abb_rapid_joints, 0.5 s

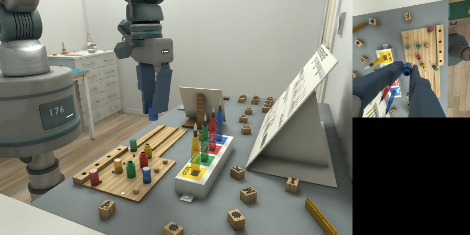R joints 13 42 88 0 48 -78, 631 -145 164, 1 -1 -100, -91 43 -1, 20. Torso joints 250. Base. Camera 915 -613 336, -40 85 -34, 91 42 -2
MoveAbsJ [13.4,42.5,88.4,-0.5,48.4,-78.0], vmax, fine, tool0;
g_MoveTo 19.7;
Set_torso [250.4];
Set_base [0.0,0.0,0.0];

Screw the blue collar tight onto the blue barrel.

MoveAbsJ [4.5,47.4,76.1,-0.5,55.9,-130.2], vmax, fine, tool0;
g_MoveTo 13.9;
Set_base [0.2,-0.2,0.0];
